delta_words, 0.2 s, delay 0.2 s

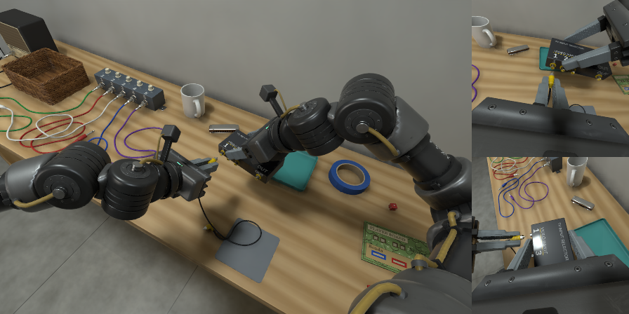R 37 425 417, -53 71 47, 64 -3 77, 69. L -37 447 372, 54 50 68, 78 0 -62, 10. Camera 605, 4 75 66, 100 -5 0

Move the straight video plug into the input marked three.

R near 1 tipnear 1 ccw 1 close 19 L left 3 up 1 near 4 tipaway 0 close 10
